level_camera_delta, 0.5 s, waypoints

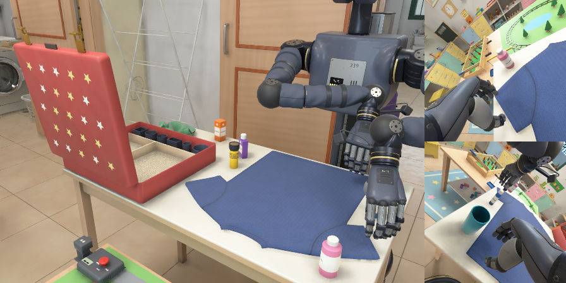R 461 480 954, 0 100 1, -48 0 -88, 47, tips 15 16 124, 21 78 126, 4 78 126, -12 78 122, -27 80 109. L 361 481 659, 0 100 0, 30 0 95, 46, tips 15 -17 124, 21 -77 125, 4 -78 126, -12 -78 122, -27 -80 109. Base. Camera 533, 0 38 92, 100 0 0

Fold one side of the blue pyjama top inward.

R519534487499512499500t500500500i500500500m500500500r500500500l500500500 L499535499500496501501t500500500i500499500m500500500r500500500l500500500 B500500500
